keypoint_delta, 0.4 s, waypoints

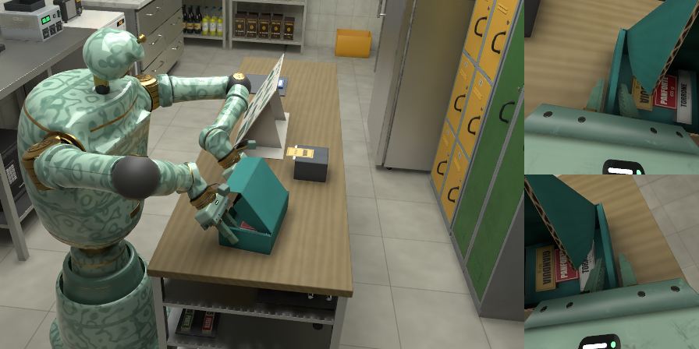R -42 815 1015, 63 76 -17, -26 0 -97, 26. L 15 815 1228, 64 75 -18, -26 0 -96, 26. Base. Camera 858, 2 52 85, 100 -4 0

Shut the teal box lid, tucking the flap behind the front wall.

R454455497518482498519482497 L462456525517482496517482496 B500500500
